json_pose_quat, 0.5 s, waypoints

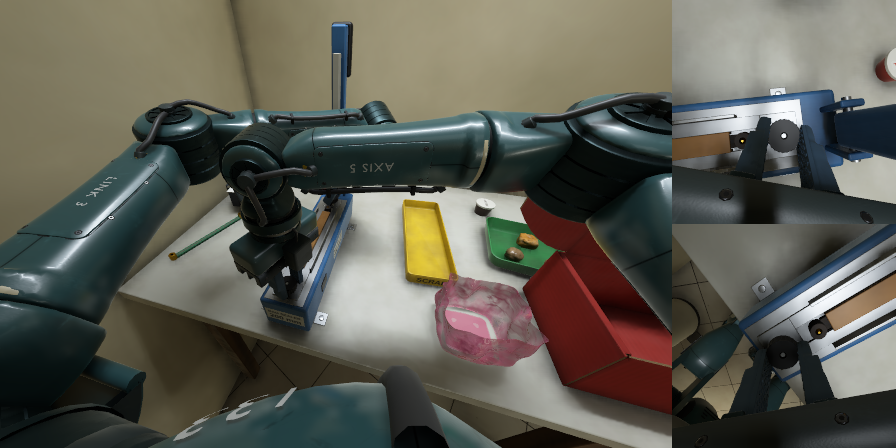R 301 148 98, 0 0 -100, 94 -35 0, 26. L 566 146 97, 16 44 -88, 94 -34 0, 26. Base. Head 14 40. Camera 112 21 404, 74 19 -65, 25 -97 0
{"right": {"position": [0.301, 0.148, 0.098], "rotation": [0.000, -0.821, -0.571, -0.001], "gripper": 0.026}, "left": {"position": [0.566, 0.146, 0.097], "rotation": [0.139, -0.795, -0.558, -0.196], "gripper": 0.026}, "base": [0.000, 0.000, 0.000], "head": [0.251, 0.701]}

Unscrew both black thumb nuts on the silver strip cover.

{"right": {"position": [0.301, 0.147, 0.095], "rotation": [0.000, -0.850, -0.527, -0.001], "gripper": 0.036}, "left": {"position": [0.566, 0.147, 0.098], "rotation": [0.132, -0.823, -0.513, -0.205], "gripper": 0.036}, "head": [0.251, 0.698]}
